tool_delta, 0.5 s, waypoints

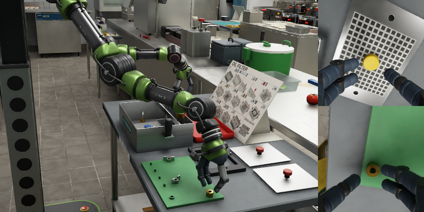R 175 597 975, 0 100 1, -56 -1 83, 28, tips 0 -23 145, 12 22 146, -12 22 146. L 144 588 1872, 0 100 0, 83 0 56, 35, tips 0 27 146, 12 -25 146, -12 -25 146. Base. Camera 650, 1 33 94, 100 -2 0

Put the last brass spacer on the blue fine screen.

R500502520501501500501t500499500i500500500m500500500 L500500500t500500500i500501500m500501500 B500500500
